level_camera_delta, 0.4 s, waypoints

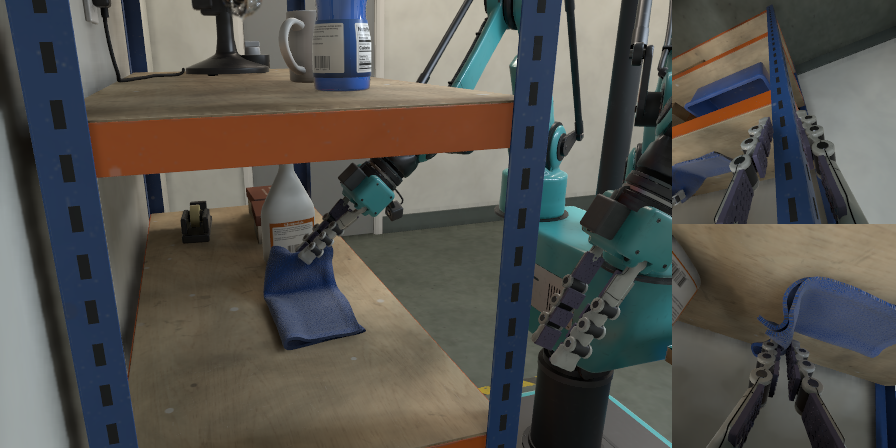R -50 312 835, -71 69 -15, 30 11 -95, 8. L 232 297 510, -46 88 -5, 10 0 -99, 30. Camera 1192, -1 31 95, 100 2 0

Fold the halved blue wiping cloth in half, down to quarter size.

R523488427528499513501 L500500500
